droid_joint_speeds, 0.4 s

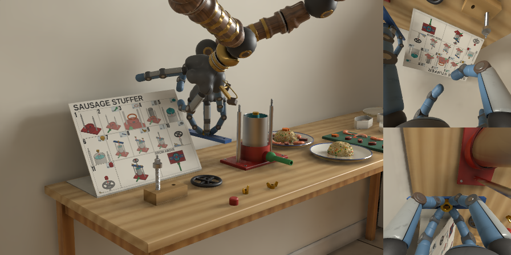R joints 16 54 -90 53 60 -69 -87, 749 -75 121, 0 0 -100, -63 77 0, 22, tips 0 -22 176, 20 -1 177, 0 20 177, -22 -1 177. L joints 59 73 -138 124 -12 -68 76, 622 225 298, 79 -2 -61, -52 51 -69, 32, tips 0 26 163, 146 0 157, 0 -25 162, -146 0 157. Torso joints 620. Base. Camera -421 1427 591, 62 -75 -24, -77 -64 0

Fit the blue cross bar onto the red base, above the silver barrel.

[-0.03, -0.01, 0.00, -0.05, 0.01, 0.03, -0.02, 0.96, 0.000, 0.000, 0.000, 0.000, 0.000, 0.000, 0.000, 0.000, 0.000, 0.000, 0.000, 0.000, 0.00, -0.01, -0.01, -0.03, -0.02, 0.01, 0.01, 0.84, 0.000, 0.000, 0.000, 0.000, 0.000, 0.000, 0.000, 0.000, 0.000, 0.000, 0.000, 0.000, 0.086, 0.000, 0.000, 0.000]
